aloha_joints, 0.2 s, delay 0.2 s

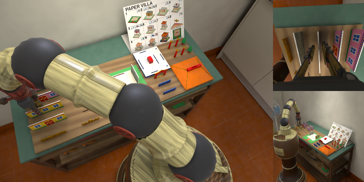R joints -16 49 23 68 0 39 131, 700 194 78, 0 0 -100, 91 -42 0, 28. Torso joints 329. Base. Camera 120 173 984, 27 -39 -88, -76 -65 6
[-0.280, 0.858, 0.408, 1.189, 0.002, 0.675, 2.278, 0.21, 0.329, 0.000, 0.000, 0.000]

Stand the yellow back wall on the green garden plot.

[-0.278, 0.862, 0.408, 1.186, 0.002, 0.676, 2.276, 0.00, 0.329, 0.000, 0.000, 0.000]
